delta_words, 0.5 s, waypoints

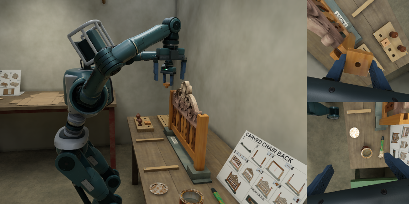R 72 157 971, 0 100 0, 94 0 35, 110. L 113 318 1664, 0 100 0, -76 0 65, 49. Base. Camera 1419, 1 27 96, 100 -2 0

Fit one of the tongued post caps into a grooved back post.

R right 0 L right 29 up 2 near 12 ccw 35 close 10
